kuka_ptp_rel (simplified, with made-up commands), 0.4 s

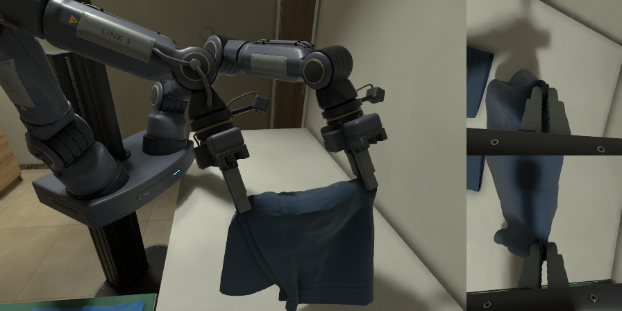R joints -1 24 15 97 -55 51 -7, 559 -208 1092, 46 -17 -87, 64 -62 46, 6. L joints -26 68 -6 29 -17 61 71, 738 -44 1092, 49 -15 -86, 61 -65 46, 5. Torso joints 558. Base. Camera 713 -521 1364, -42 78 -46, 88 47 -1

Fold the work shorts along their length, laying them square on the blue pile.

R: PTP_REL {A1 -5.92, A2 3.84, A3 -3.47, A4 -1.29, A5 -8.31, A6 2.80, A7 12.74}
R: GRIP(4.3)
L: PTP_REL {A1 2.99, A2 5.64, A3 3.71, A4 -9.83, A5 2.31, A6 -1.41, A7 -8.22}
L: GRIP(3.0)
